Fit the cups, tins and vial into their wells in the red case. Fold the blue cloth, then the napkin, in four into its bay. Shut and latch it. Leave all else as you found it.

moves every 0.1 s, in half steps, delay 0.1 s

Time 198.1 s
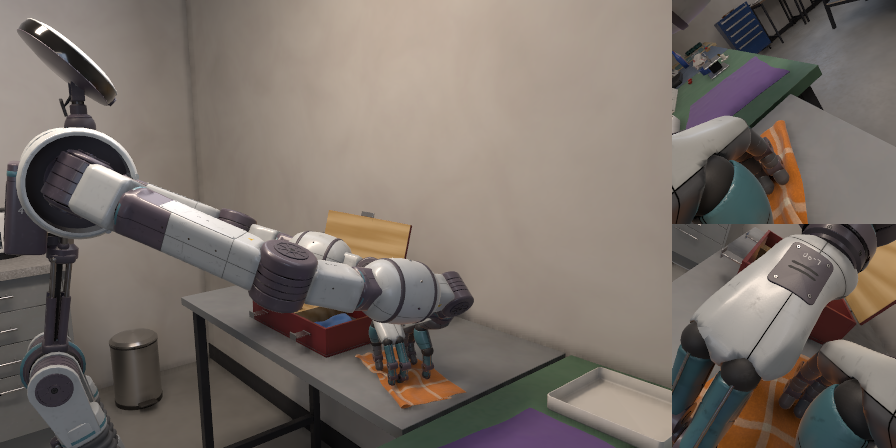C510 R548654596499600500463499593064t521516653i530599654m506599654e471572519 L527655587500600500463500593062t521483653i530401654m506401654e422576660

R502506499t500512500i500488500m500489500 Lt500489500i500512500m500511500
R502506499t500511500i500488500m500489500 Lt501490500i500512500m500511500
Rt500510500i500488500m500489500 Lt501490500i500511500m500511500
Rt500510500i500488500m500489500 Lt501490500i500511500m500511500
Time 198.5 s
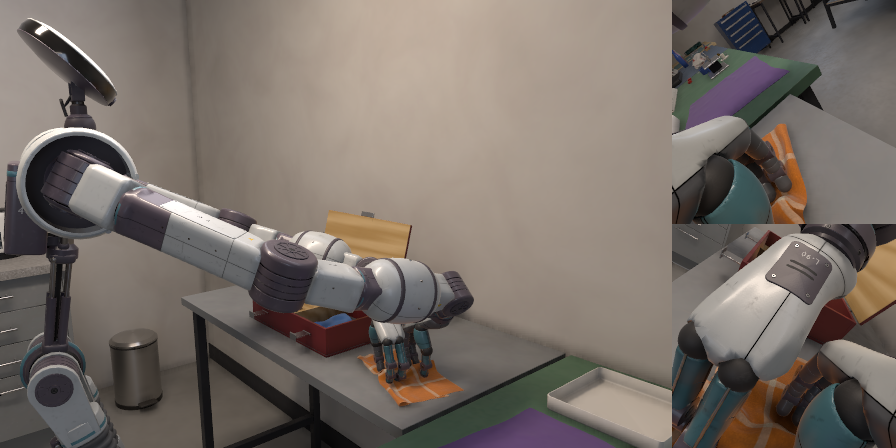C510 R548653596499600500463499593039t521527653i530586655m506585654e471571519 L526655587500600500463500593037t521472653i530414655m506415654e422576660

R502506499t500510500i500495500m500495500 Lt500490500i500505500m500505500
Rt500510500i500495500m500495500 L503506501t500491500i500505500m500505500
R502506499t500504500i500496500 Lt500496500i500504500
Rt500501500i500499500m500499500 Li500501500m500501500
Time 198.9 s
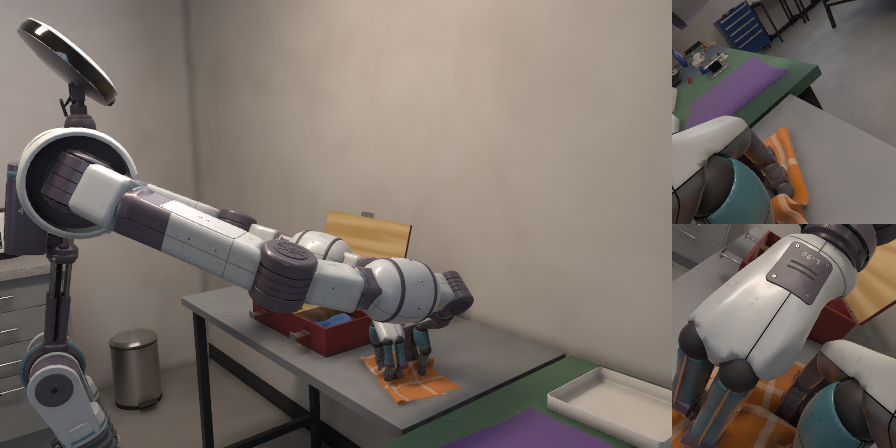C510 R548653596499600500463499593020t521538654i530578655m506577655e471571519 L527654587500600500463500593019t521463654i530422655m506423654e422576660

Rt501508498i500493498m500497499 Lt501492498i500505499m500503499
Rt502516496i500489497m500494498 Lt502484495i500510497m500505498
Rt502517495i500489497 Lt502481494i500512496m500506498
Rt501510497 Lt501488496
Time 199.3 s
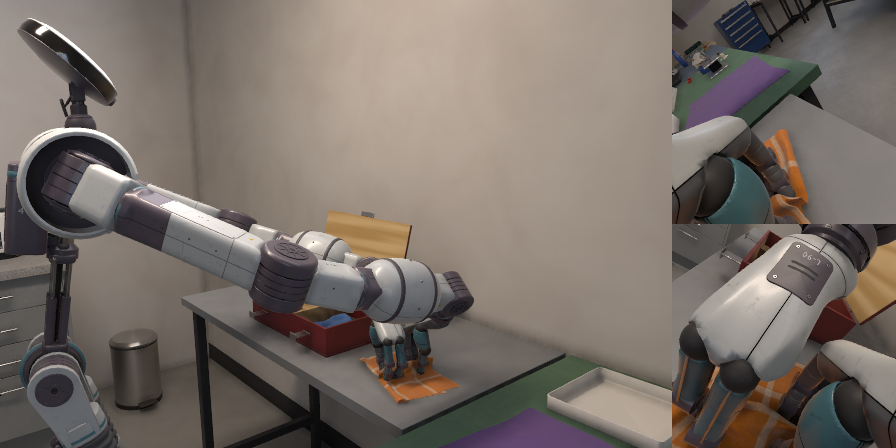C510 R548654596499600500463499593008t522545652i530572653m506573654e471572519 L527655587500600500463500593008t522456652i530428654m506427654e422576660

Rt500502499i500498500m500499500 L500504500t501495499i500504499
R500504500t500499500i499500500 Lt500497499i499502499m500501500
Rt499498501i500501501m500500501 Lt500499500i499501500
Rt499497501m500501501 Lt500501501i500500501m500500501
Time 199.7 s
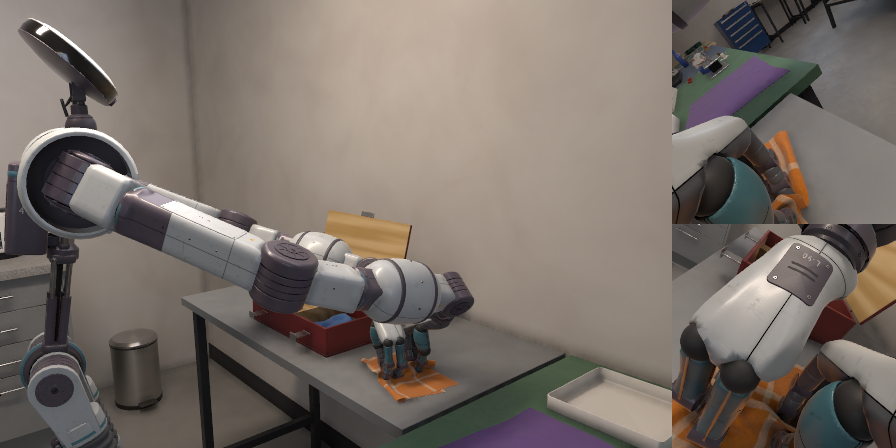C510 R548654596499600501463499593000t522549651i529568653m506570653e471572519 L527655587500600500463500593001t522451650i530430653m506429653e422576660

Rt499497501i500502501 Lt500503501i500499501m500499501
Rt500497501 Lt500503501
hold
Rt500498501i500503501 Lt500502501i500498501
Rt500498501 Lt500502501
Lt500502501i500497501
Rt500501500i500501500 Lt501500500i500499500
Rt501507498i500496499m500497499 Lt501493498i500503499m500503499
R502504499t501514495i500492497m500495498 Lt502486495i500508497m500505498
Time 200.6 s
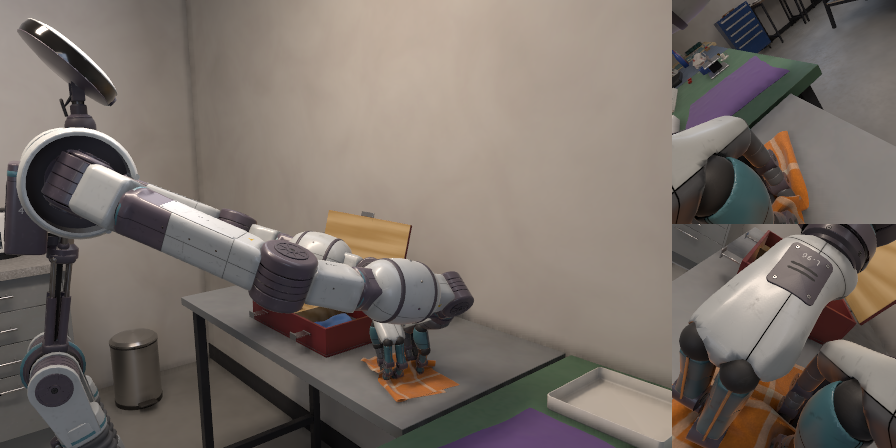C510 R548654596499600500463499593004t522546652i529570653m506571654e471572519 L527655587500600500463500593004t521455652i529430653m506429654e422576660

Rt502517494i500489496m500494498 Lt502483494i500510496m501506498
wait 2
Rt501515494m500496498
R500500500i499490496 L500500500
R500496500 L500498500
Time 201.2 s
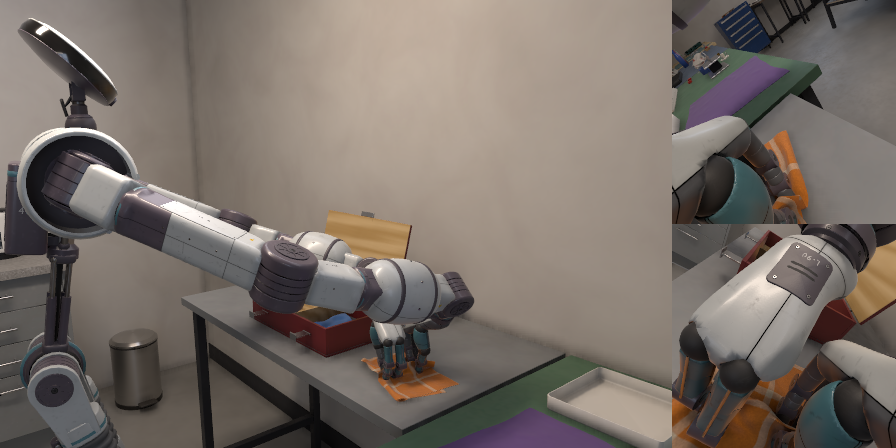C510 R548654596499600500463499593000t522550651i530568653m506568653e471572518 L527655587500600500463500593000t522452651i530432653m507432653e422576660

R500490500 L500492500
R500484500 L500484500
R500472500 L499470503i499510497
R499460503 L497458503m500503499
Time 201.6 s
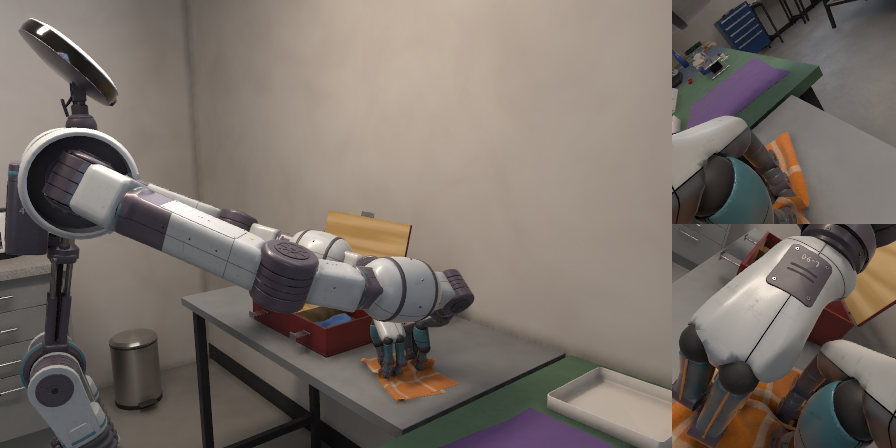C510 R548652596499600501463499593000t522550651i529568653m506567652e471571517 L527653587500600500463500593000t522451651i530432653m507432653e422575661

R496448506 L497446508t502485495
R492442512 L493440511i500511496m500504499
R490434519e505470485 L488434519t502484495e502462551
R487428528e508468488 L485428529e503444563
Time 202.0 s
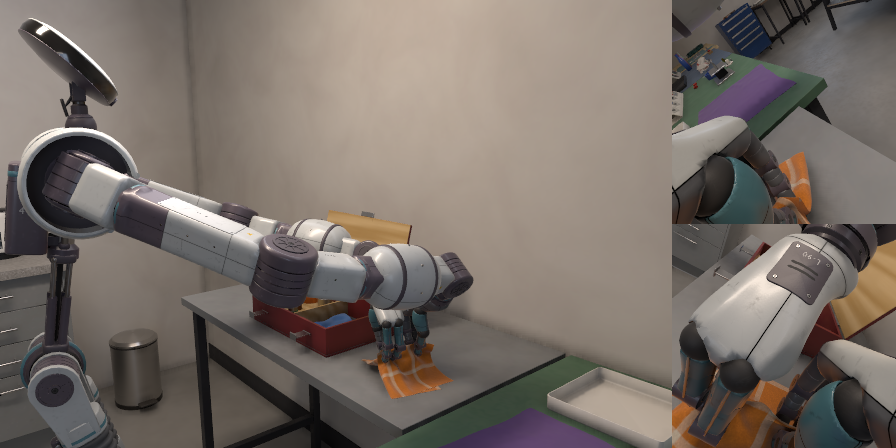C510 R547641597499600500463499593000t522550651i529568653m506567652e471567514 L526642589500600501463500593000t522451652i529431654m506433653e422571668

R482424537e508470493 L482424537i500512496m500504498e500446566
R479428540 L478426538t502483494e493458565
R479426540 L479426540m500505498e489464560
R481424539 L481426539i499513495e488464554
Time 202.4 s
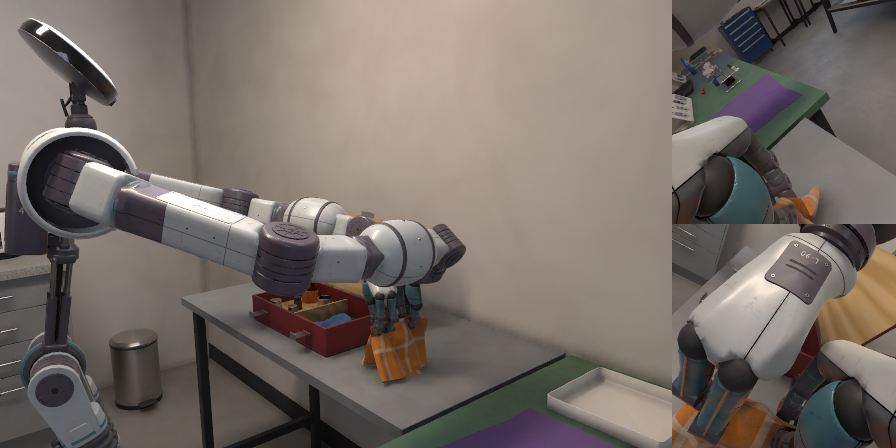C510 R543623606499600500463500593000t522550651i529568653m506567652e473559512 L522624597501600501463500593000t522451652i530431654m506433653e421558686

R484440532 L484440532
R490460523 L487460522
R496480512 L493480511
hold
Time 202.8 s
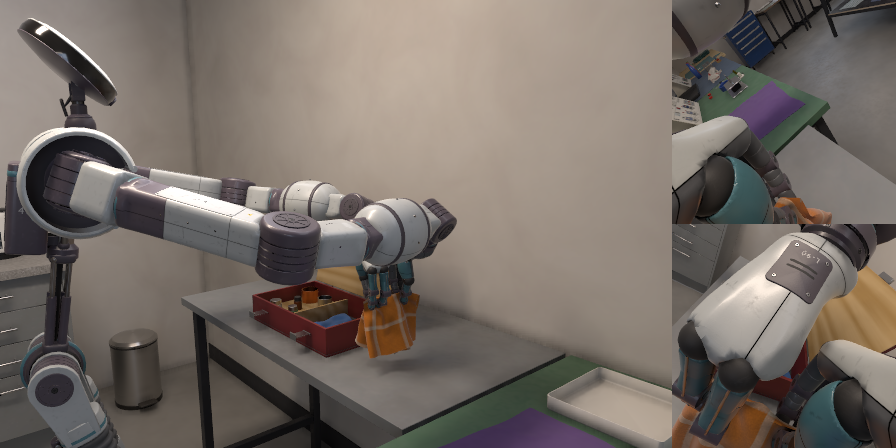C510 R540611611499600500463500593000t522550651i529568653m506567652e474556512 L519613603501600500463500593000t522451652i529431654m506434653e420554692

hold
Lm500505498
L500498500
hold
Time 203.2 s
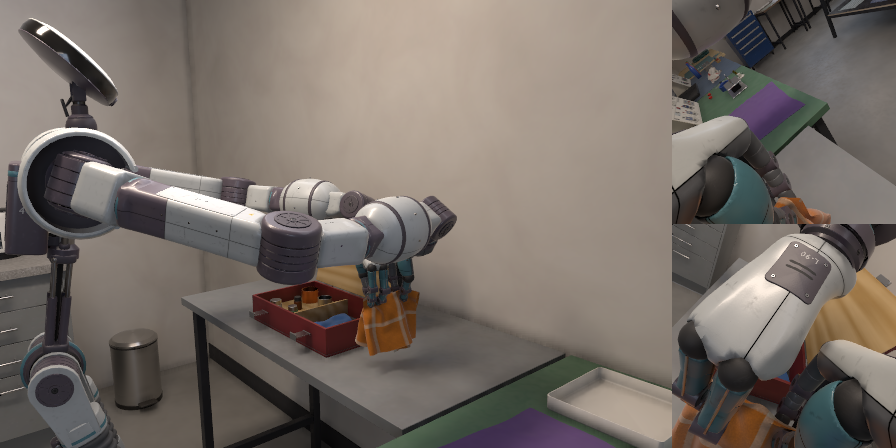C510 R540610612499600501463499593000t522550651i529568653m506567652e474556512 L519612603500600500463500593000t522451652i529431654m506434653e420554692

hold
hold
hold
hold
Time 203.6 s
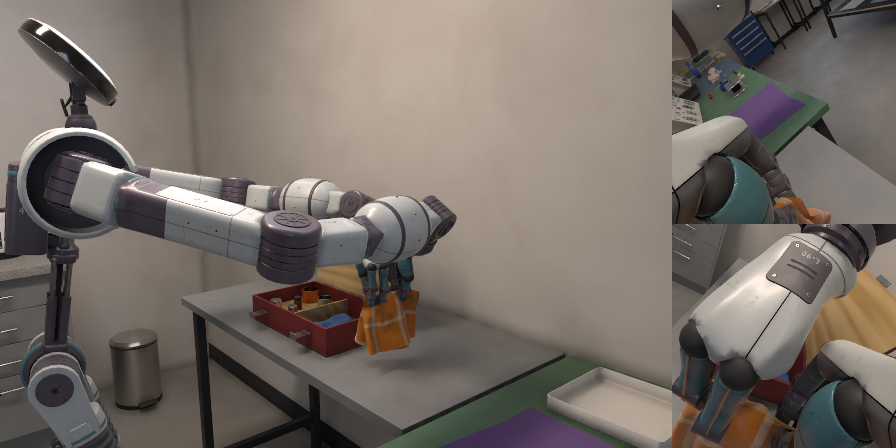C510 R540610612499600501463499593000t522550651i529568653m506567652e474556512 L519612603500600500463500593000t522451652i529431654m506434653e419554692

hold
hold
hold
hold
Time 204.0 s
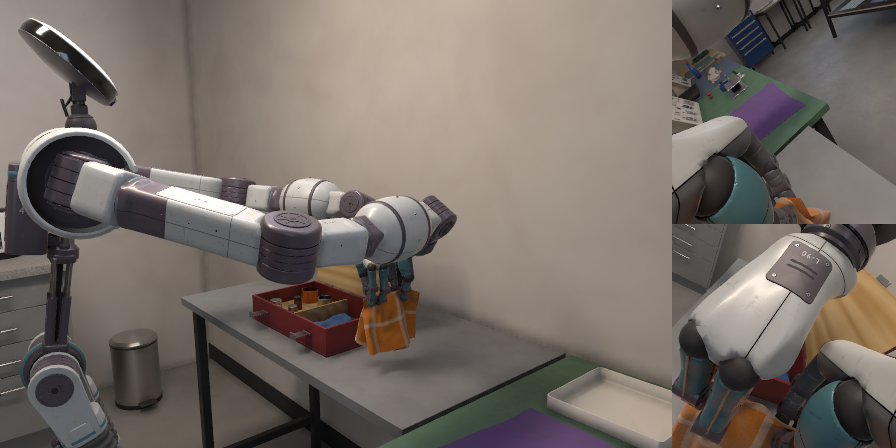C510 R540610612499600501463499593000t522550651i529568653m506567652e474555512 L519612603500600500463500593000t522451652i529431654m506434653e419554692

hold
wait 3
R491502527500492500500 L493504520500492500500
R482506554500482500500 L488506541500484500500
R472512583499474498500 L480510565498476501500e464496567
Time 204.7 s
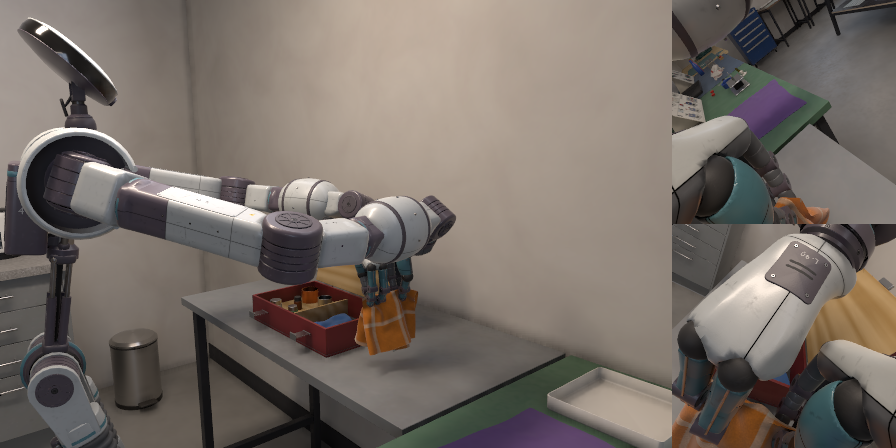C510 R538611617499600501458499591000t522550651i529568653m506567652e475557517 L517612607500600501458499591000t522451652i529431654m506434653e417554697

R466514601499470498500 L475514580498470501500
R459518599500474500500e513508580 L467518583500474500500
R454522588500484500500e508508566 L462522574500482500500
R455524573500492500500e503514546 L458526565
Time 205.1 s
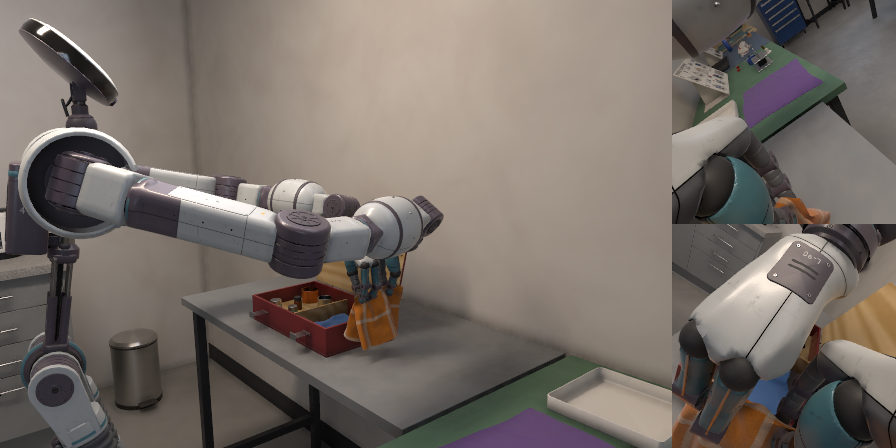C510 R531614636499600500443499582000t522550651i529568653m506567652e478558531 L512616622500600500443500582000t522451652i529431654m506434653e410554709

R455526562e498516535 L454526560500498500500
R456532558e498520529 L454532560
R455528562e498518529 L457526561
R456528559 L456528559
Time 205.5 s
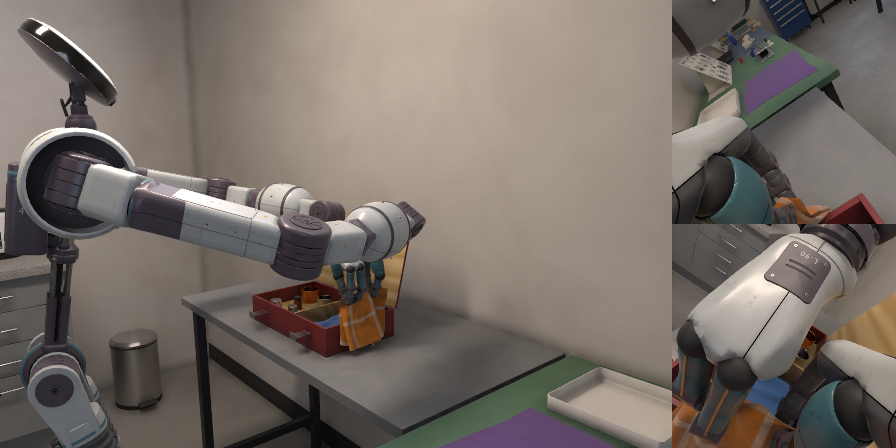C510 R520621651499600500441499581000t522550651i529568653m506567652e478562541 L502622637500600500441500581000t522451652i529431654m506434653e396557724

R457528557 L457530557
R460526554 L460526554
R462526551 L462526551e455506534
R463528548 L462530547e458504531
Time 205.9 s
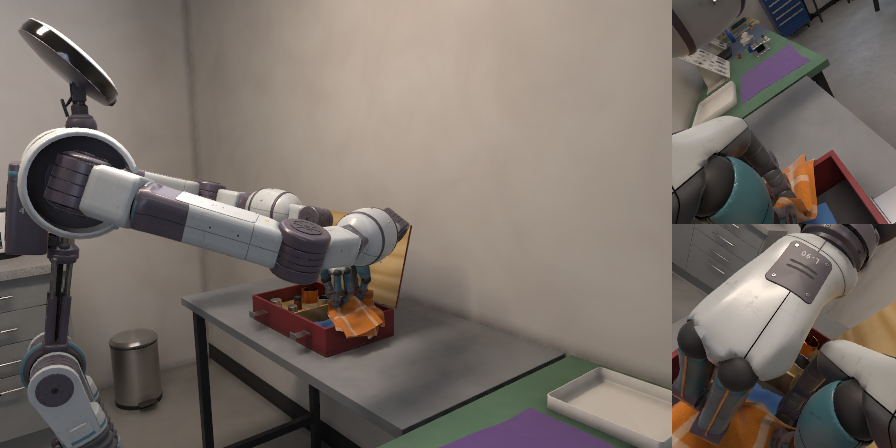C510 R512626662499600500441499581000t522550651i529568653m506567652e477566546 L494627648501600500441500581000t522451652i529431654m506434653e388560731

R466528545 L466528545
R471530541 L469530542
R473530536 L472530539
R475534531e494512524 L475534531
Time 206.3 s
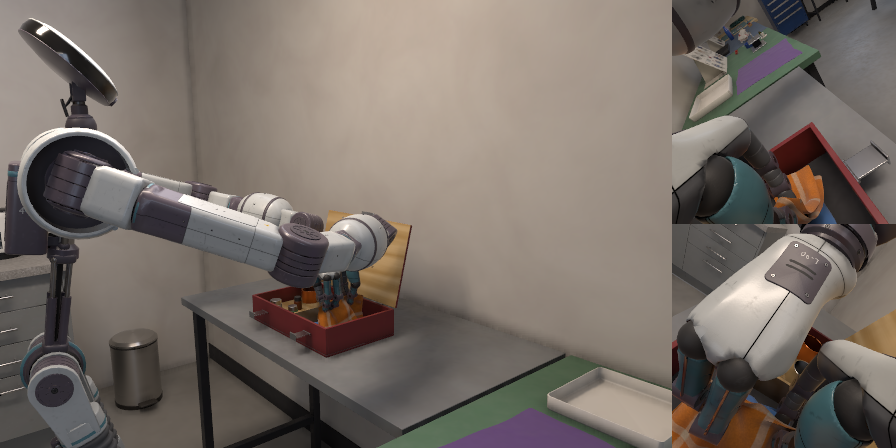C510 R504633672499600500441499581000t522550651i529568653m506567652e475570554 L486635658500600500441500581000t522451652i529431654m506434653e377562738

R480538525 L481536524
R486538518 L486538518
R490540514 L489540515
R492536512 L492538512t502482493
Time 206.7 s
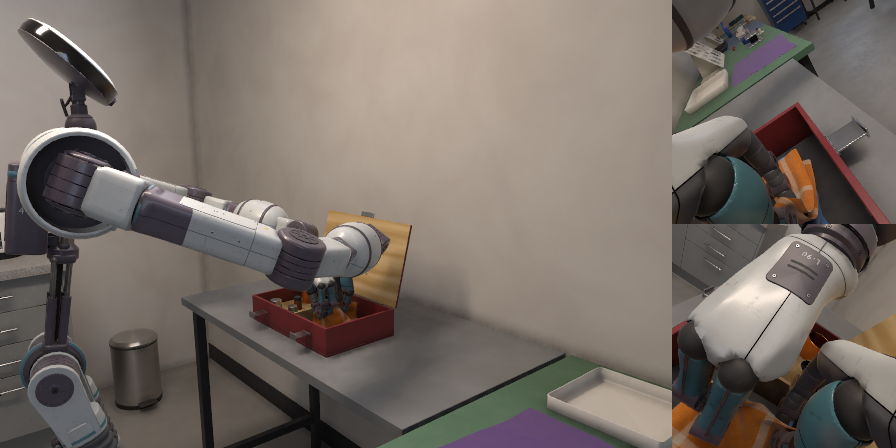C510 R501642677499600500441499581000t522550651i529568653m506567652e473574558 L482643663500600500441500581000t522451652i529431654m506434653e373566739

R493530511 L493532511
R496520506 L494520507
Le499496503
hold
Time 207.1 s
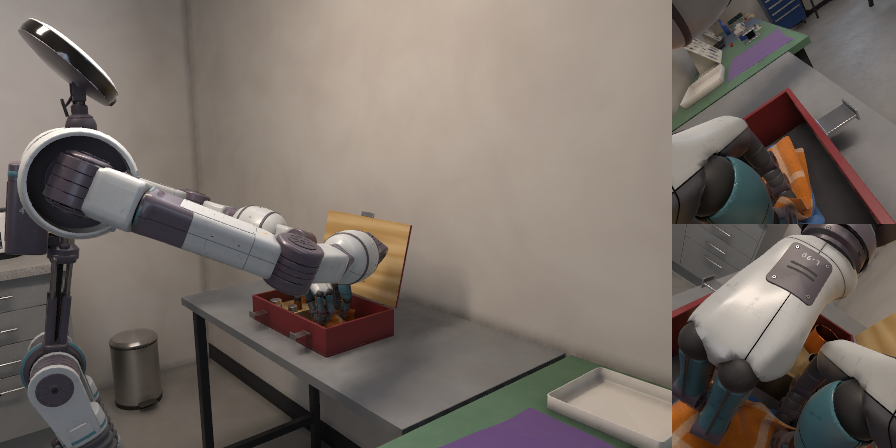C510 R500646678499600500441499581000t522550651i529568653m506567652e472576560 L481647664500600500441500581000t522451652i529431654m506434653e371569739

hold
hold
hold
hold
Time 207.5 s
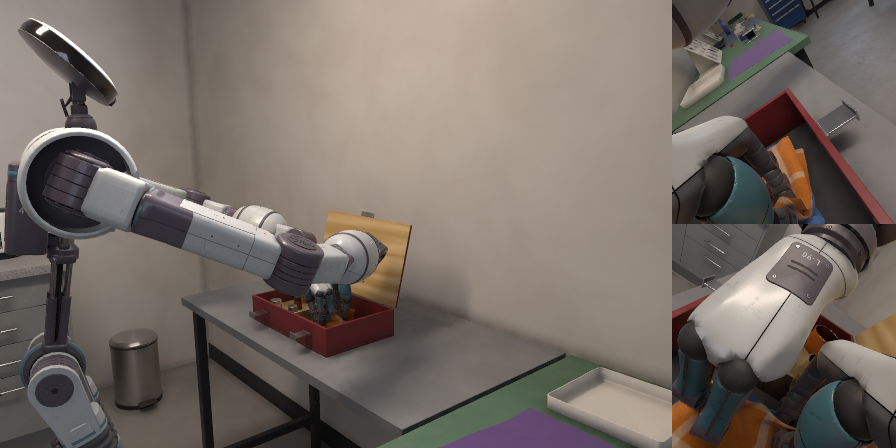C510 R500646678499600500441499581000t522550651i529568653m506567652e472576560 L481647664500600500441500581000t522451652i529431654m506434653e371568739

R500498500
L497500499
hold
hold
hold
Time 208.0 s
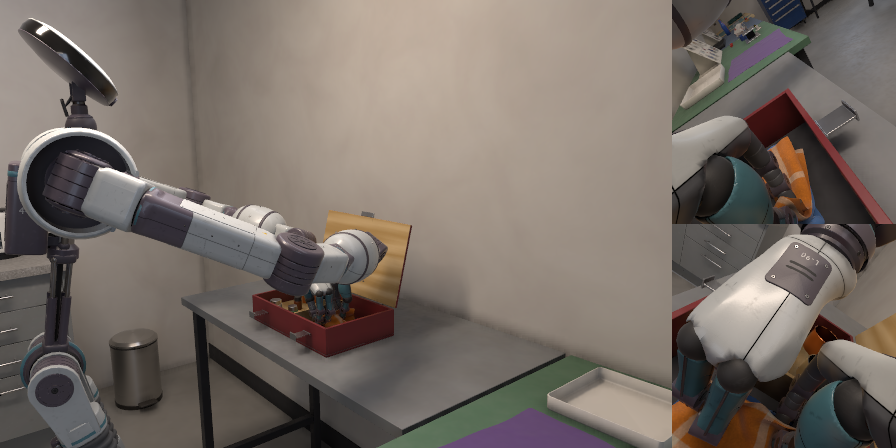C510 R500646678499600501441499581000t522550651i529568653m506567652e472576560 L481647664500600500441500581000t522451652i529431654m506434653e371568739

Rt501512495i500491497m501498499 Lt502485495i500511496m501503499
Rt500502499i500499499m500504501 Lt501496498i500503498m500496500
Rt500491501i500508501m500510502 Lt500508501i501493500m500489501
Rt499487502i500511501m500512502 Lt500512501i501490501m500488501
Rt499487502i500511502m500509501 Lt500514502i501489501m500490501
Rt500493501i500505501 Lt500507501i500495501m500496500
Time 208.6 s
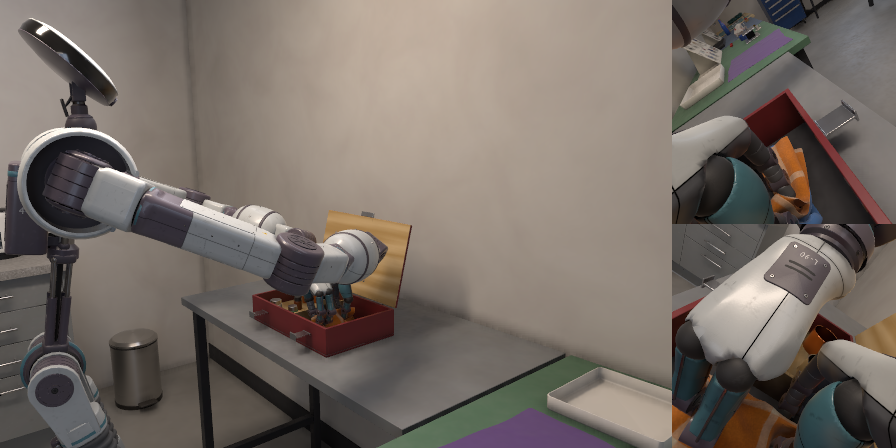C510 R500646678499600501441499581019t521539653i529578654m506578654e472576560 L481647664500600500441500581019t522461653i530422655m506422655e371568739

Rm500501500
hold
R502494499497500499500 L497488503500496500500
R504482499495502498500 L489464506502490499500
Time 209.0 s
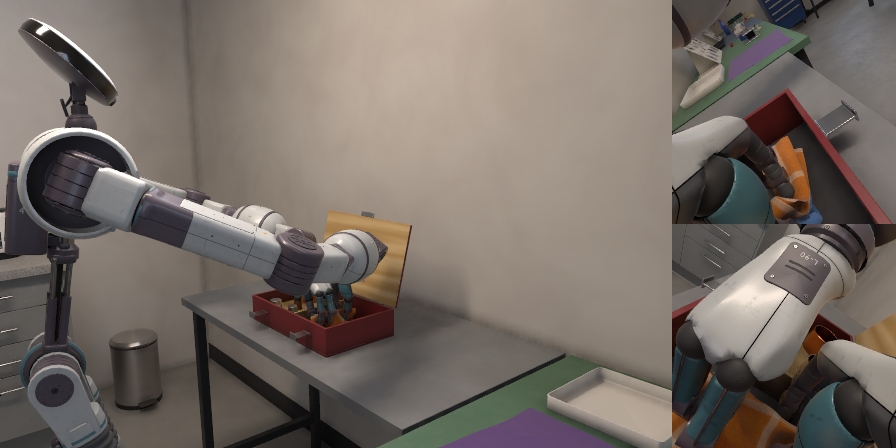C510 R500646678499600500441499581023t522537653i529580655m506580654e472576560 L481647664500600500441500581022t522464654i530421655m506421654e371568739

R504472494496506500500 L481436512504484500500t500502500i500497500m500497500
R502472484498512501500e508484471 L472416517506476504500t500506500i500494500m500494500
R501478474503518503500t500496500i500504500m500504500e507492446 L472406523507470506500t500506500i500494500m500494500
R502482465511524507500t500493500i500507500m500507500e502504426 L478404527507468508500m500496500
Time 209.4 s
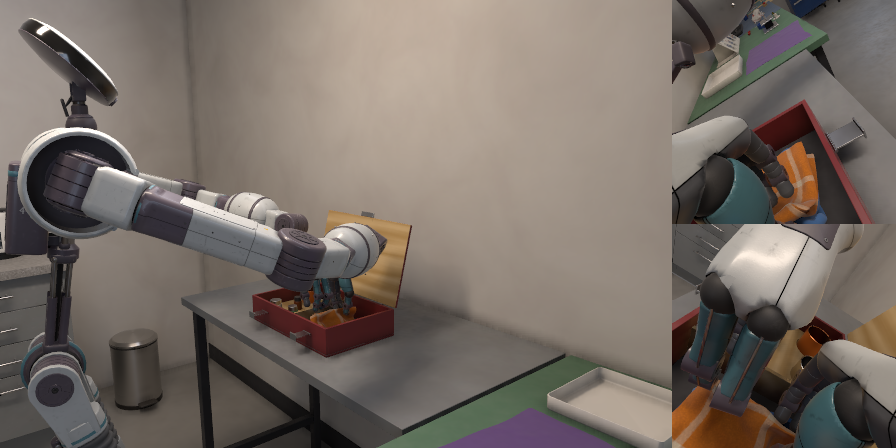C510 R501640675499600499448500586024t522536653i529580655m506580654e474572554 L476629669498600504427495569032t522468654i530416655m506416654e365557746

R500488455516526509500t500497500i500503500m500503500 L486406531506466511500
R497486448521524509500t500496500i500504500m500504500 L495406532506466511500e493440515
R490482440523524510500t500494500i500505500m500506500 L503410535505466509500e500440511
R485474433524522512500t500491500i500509500m500509500 L513410534503464507500t500501500e505446507
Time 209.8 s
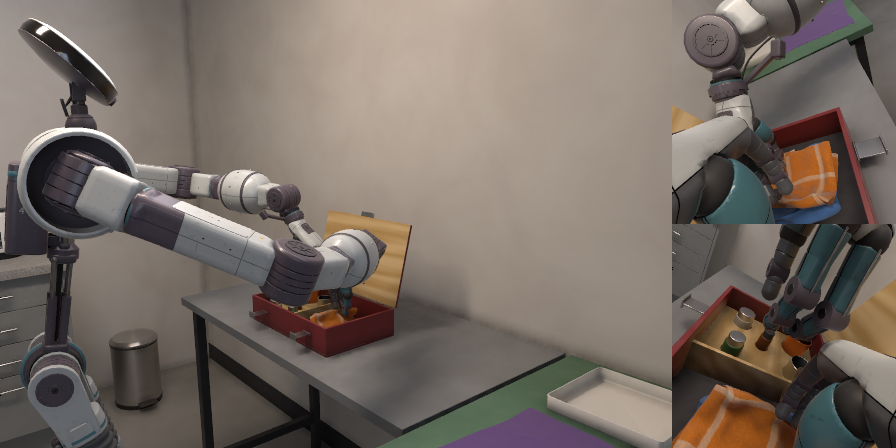C510 R500636665494599513466485593037t521530653i529587655m506587654e472576533 L474609676490599507413488548035t522470654i530414655m506414654e363544750

R483466427525520514500t500489500i500510500m500510500 L524412534502464506500e513452501
R480458424527518513500t500489500i500511500m500511500 L537412535503464503500e522452496
R475458422526518512500t500488500i500511500m500511500 L549418539503464503500
R473462423523520510500t500488500i500511500m500511500 L556422541503464503500
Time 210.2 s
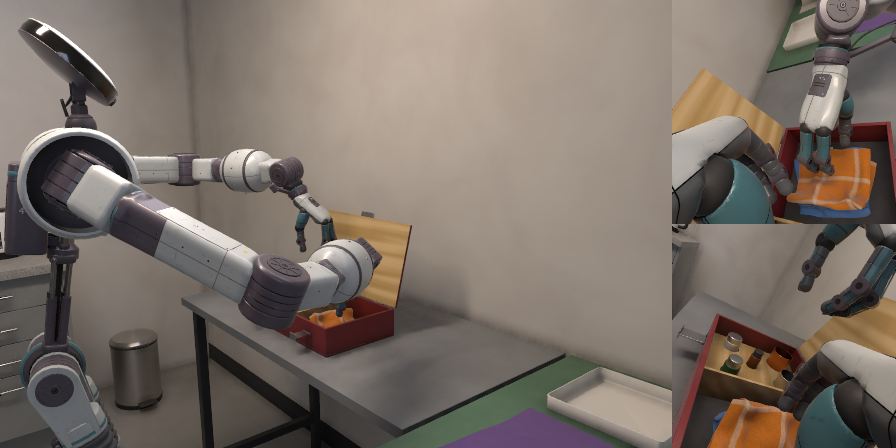C510 R495627650489594532481466592064t521516653i530600655m506600654e464578507 L481591684485599504404485522036t522470653i530414655m506414654e367535750

R470470428523522509500t500490500i500509500m500509500 L561426543501466502500
R469480435524526506500 L566432545500466500500
R470494443523528504500e442492404 L566442550499466503500e542462475
R471506453522530500500 L566446550498468501500e542464475
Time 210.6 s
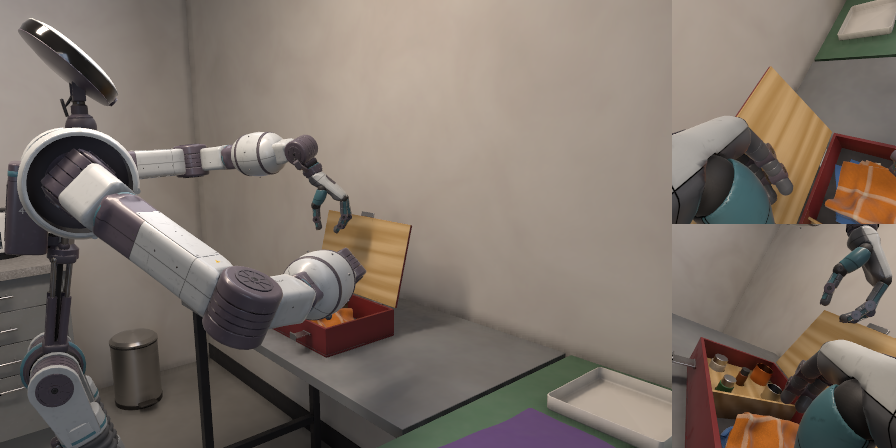C510 R488622636493587549500451587082t521507653i530609655m506609654e452576484 L494576693483598499402483496036t521470653i530414655m506414654e375527745

R472514461518532497500 L563450549496470501500e538470475
R470522466518532495500 L556462547496472501500
R472522472516532492500 L556464545496474500500
R471526475516532492500 L553470544496474500500
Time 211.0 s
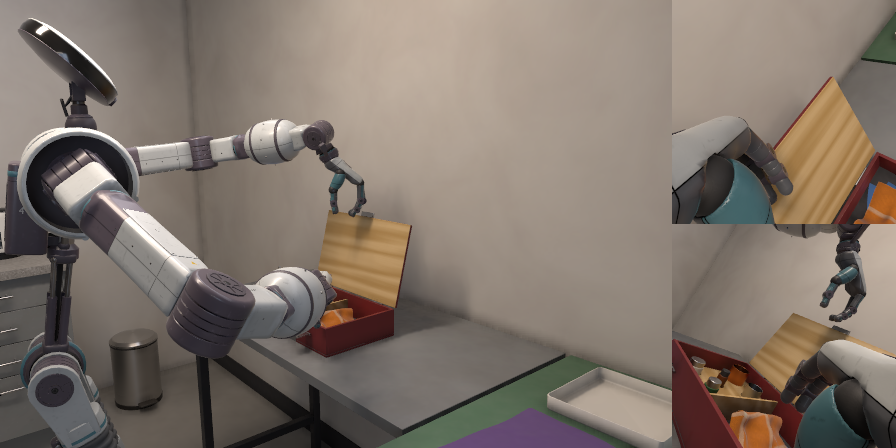C510 R484625630507581559516441579083t521507653i530609655m506609654e445574473 L506567702482598492404481478036t521470653i530414655m506414654e381523741

R470526477517530489500 L551476543494474500500
R468532478515530490500 L547486540494474500500
R465532477515532488500 L545496534496474500500e533490475
R464528477517530487500 L541504529496474500500e532492473
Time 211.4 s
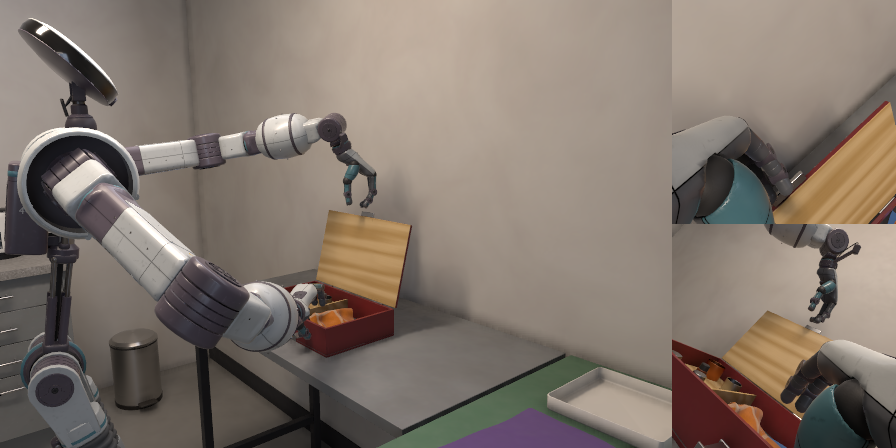C510 R478631625527572564529430566083t521506653i530609655m506609654e443567468 L517563710483597483411478461036t522470653i530414655m506414654e389521735

R463524482517526487500 L534514521496476501500e528500477
R465518486515520488500 L527524513496480501500e521508481
R468514489514514491500 L517534506498484501500
R476504494514508491500 L511528500497488499500
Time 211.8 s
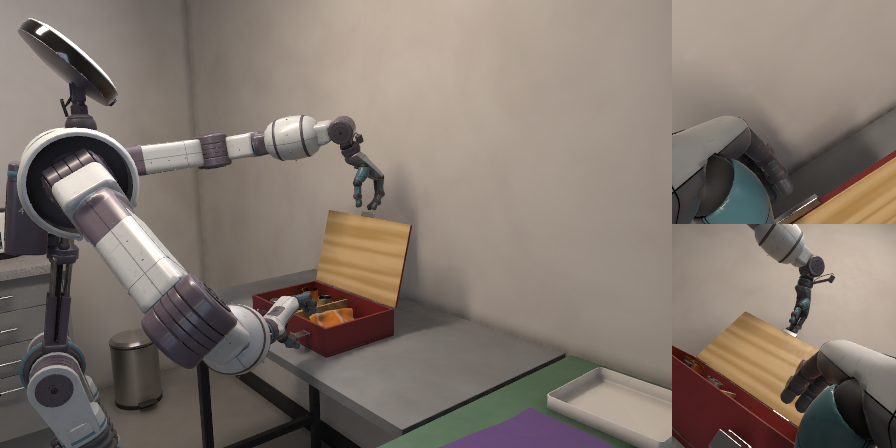C510 R471635620544561566533421552083t521506653i530609655m506609654e437575467 L523566714485596477419475447036t521470653i530414655m506414654e395521730

R479504495511504494500 L505530496498492501500
R481502494509504495500 L500532494500494500500
R488498496 L500520494500496500500
R493500498502500499500
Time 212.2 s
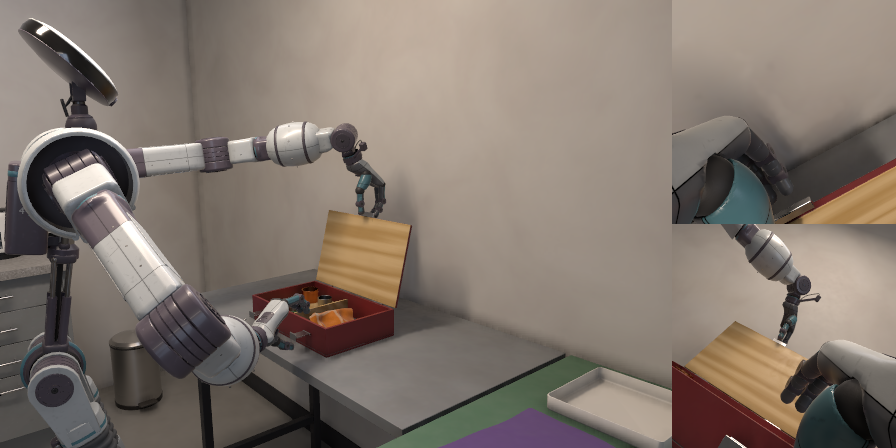C510 R467635619549554568531416544083t521506653i530609655m506609654e435579467 L524572713487596475422474442036t522470653i530414655m506414654e396524729

hold
L500502500
hold
hold
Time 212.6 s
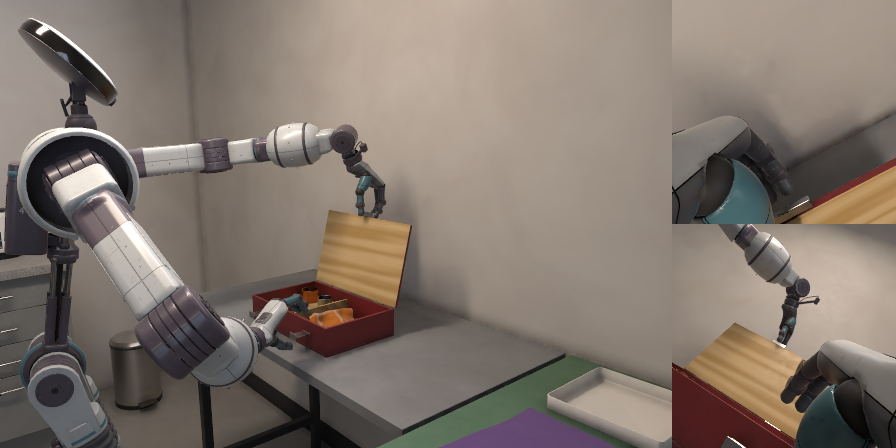C510 R467635619549553569531416544083t521506653i530609655m506609654e434579467 L524573713487596475423474442036t522470653i530414655m506414654e396524729

Lt500497500i500503500m500501500
Lt500494500i500507500m500505500
hold
Lt500495500i500507500m500505500
Lt500495500i500507500m500505500
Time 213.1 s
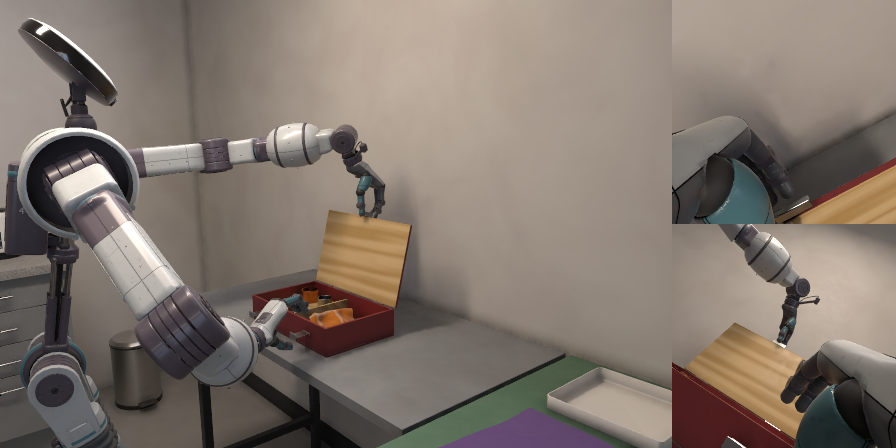C510 R467635619549554569531416544083t521506653i530609655m506609654e434579467 L524573713487596475423474442026t522466654i530420655m506418654e396524729

Lt500495500i500507500m500505500
Lt500495500i500507499m500505500
Lt500495500i500507499m500505500
Lt500495500i500506500m500505500
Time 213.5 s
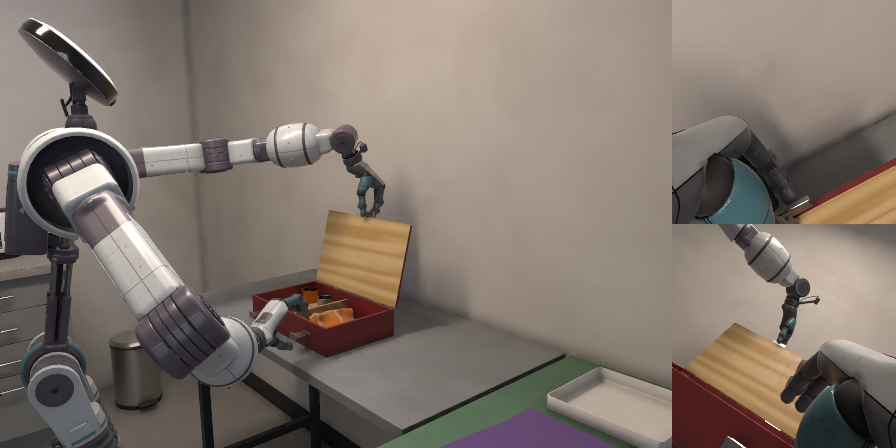C510 R467635619549554569531416544083t521506653i530609655m506609654e434579467 L524573713487596475423474442013t522460654i530428655m506424654e396524729

Lt499495500i500505500m500505500
Lt499495500i500499500m500505500
Lt500500499i500499499m500505500
Lt500500499m500505500
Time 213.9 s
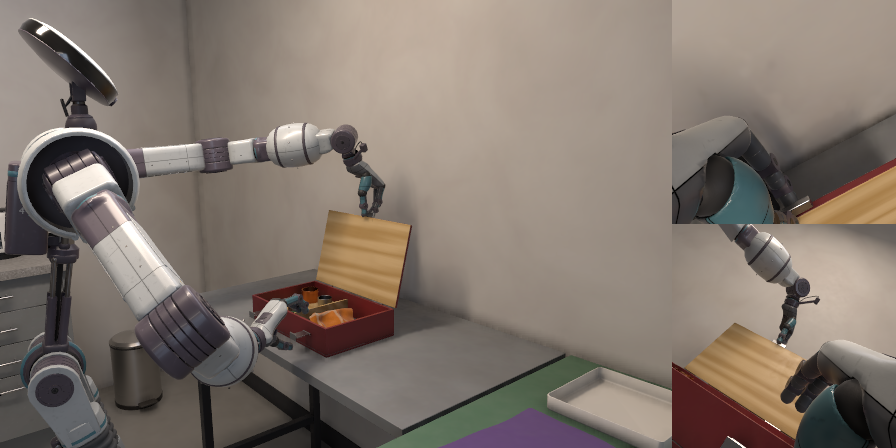C510 R467635619549554569531416544083t521506653i530609655m506609654e434579467 L524573713487596475423474442005t521456654i530432655m506430655e396524729

Lt500495499i500505499m500501500
Lt501489497i500507498m500501498
Lt501484496i499509498m500502498
L497500499i499509497m500504498
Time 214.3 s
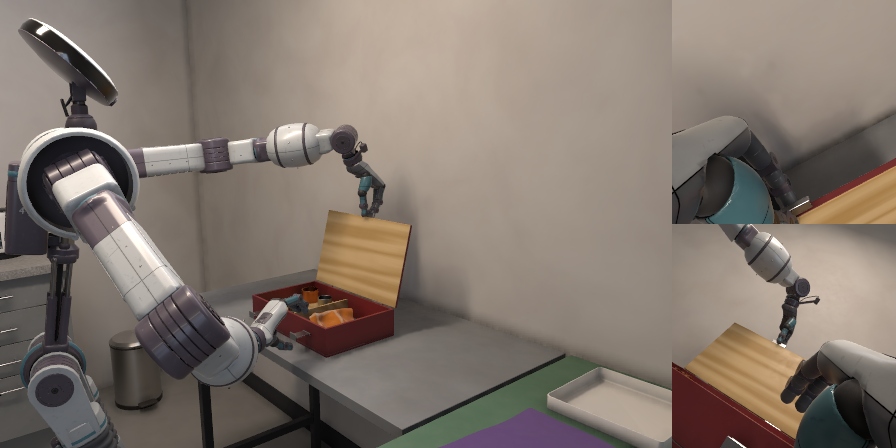C510 R467635619549554569531416544083t521506653i530609655m506609654e434579467 L524573713487596475423474442003t521455654i530432655m506431655e396524729

L490496491503502497500
L478492483505502492500i500510496
L458488469506502487500e452494542
L441488456509502484500e439492549
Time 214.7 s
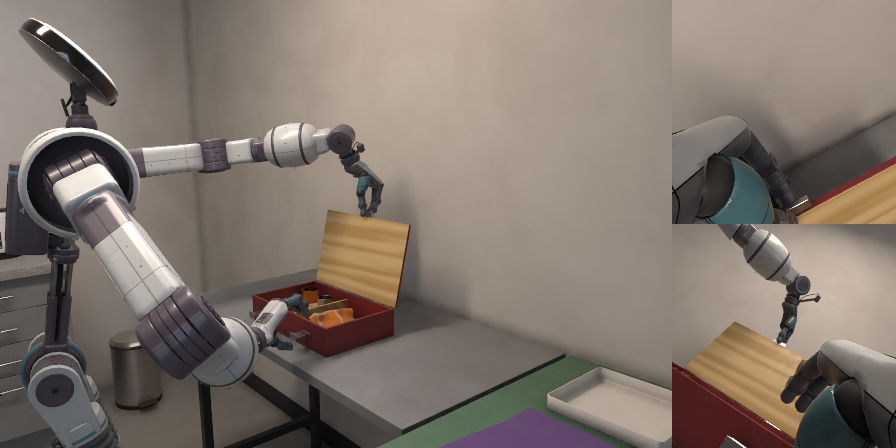C510 R467635619549554569531416544083t521506653i530609655m506609654e434579467 L522572711489597477421478442002t521454654i530432655m505431655e393524732

L426490445512502481500e430498552
L419496439511502479500e429504549
L416506438511504479500e433508543
L416514438514504480500e441512535
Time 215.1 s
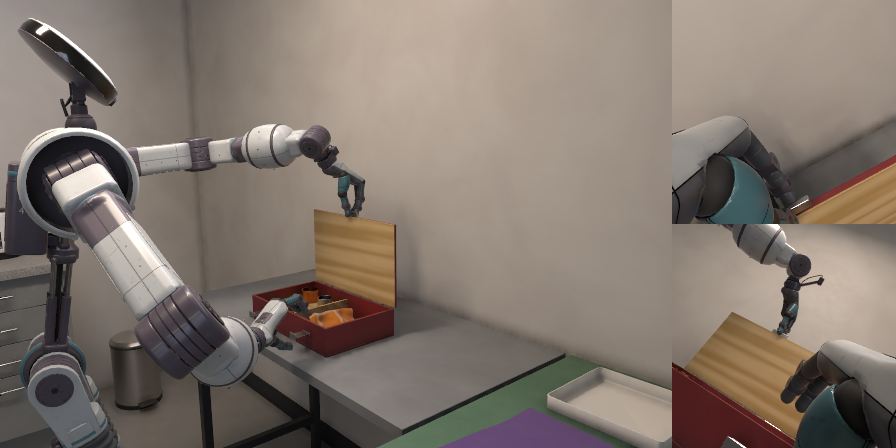C510 R467634619549553569531415544083t521506653i530609655m506609654e434579467 L506570699506599487419497442002t521455654i530432655m505431654e375524745

L419524439514504480500e449518528
L422532440514504480500e455524523
L422542442514504480500e464530518
L425550443514504480500e473538513
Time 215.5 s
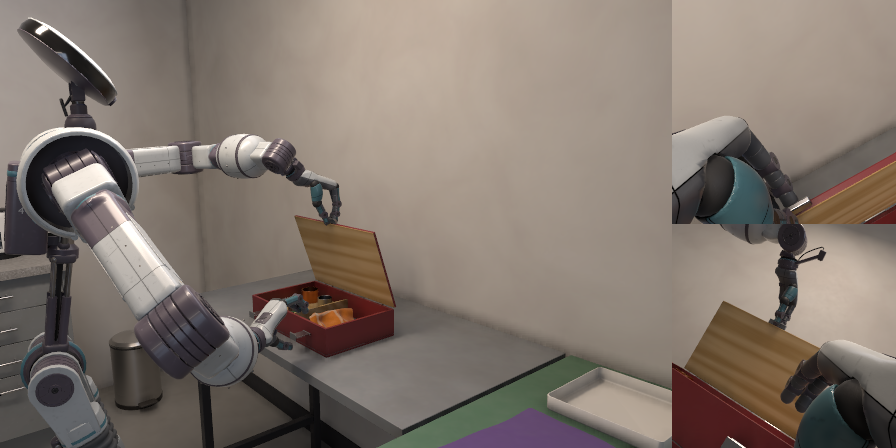C510 R467634619549553569531415544083t521506653i530609655m506609654e434579467 L491574688521598496418516445002t522455654i530433655m506432654e367527750

L431558447514504480500e479544508
L436564450514504480500e488550502
L439572453516504481500e493558498
L443578457516504481500e497566493
